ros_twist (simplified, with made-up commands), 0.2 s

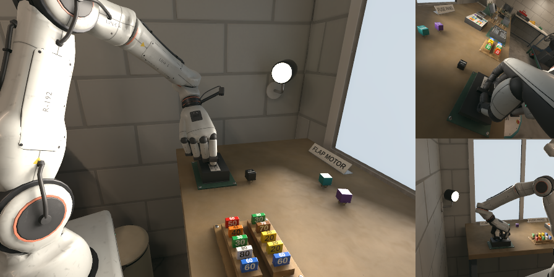R 504 134 38, 15 -4 -99, -34 -94 -1, 0, tips 25 51 152, 26 79 155, 10 63 89, -15 60 80, -31 59 72. Base. Camera 193 -420 370, 44 82 -36, 88 -48 -1

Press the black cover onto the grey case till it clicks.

twist: {linear: {x: -0.001, y: -0.002, z: 0.002}, angular: {x: 0.00, y: 0.00, z: 0.00}}
gripper: {position: 0.000}
thumb: {thumb_x: 0.000, thumb_y: 0.000, thumb_z: 0.000}
index: {index_x: 0.000, index_y: 0.000, index_z: 0.000}
middle: {middle_x: 0.000, middle_y: 0.000, middle_z: 0.000}
ring: {ring_x: 0.000, ring_y: 0.000, ring_z: 0.000}
little: {little_x: 0.000, little_y: 0.000, little_z: 0.000}
cmd_vel: {linear: {x: 0.000, y: 0.000}, angular: {z: 0.00}}
